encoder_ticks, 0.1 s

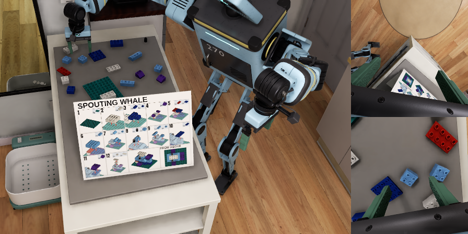R joints -20 101 37 87 98 -82 -45, 440 -582 83, -1 1 -100, 76 -65 -1, 75. L joints 151 34 -106 44 107 -114 -86, 583 396 380, 0 0 -100, 100 -10 0, 110. Torso joints 413. Base. Camera 1365 647 1296, -55 -39 -74, -63 78 6
1821,3195,2471,3043,3167,1118,1530,75,3766,2437,846,2553,3267,754,1073,110,413,0,0,2048

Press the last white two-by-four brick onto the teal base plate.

1829,3171,2463,2957,3161,1100,1286,75,3766,2436,846,2552,3267,754,1072,110,413,0,0,2048
